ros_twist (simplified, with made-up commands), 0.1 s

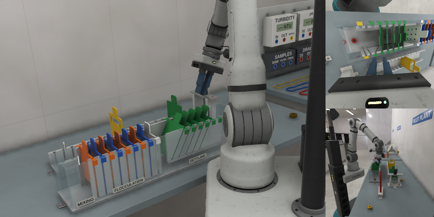R 192 -351 1008, 29 26 -92, 70 60 39, 17. Base. Camera 138 931 1422, 14 -93 -35, -99 -13 -7

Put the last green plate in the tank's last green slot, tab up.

twist: {linear: {x: 0.147, y: -0.155, z: -0.013}, angular: {x: -0.35, y: 0.42, z: 0.01}}
gripper: {position: 0.017}
cmd_vel: {linear: {x: 0.000, y: 0.000}, angular: {z: 0.00}}
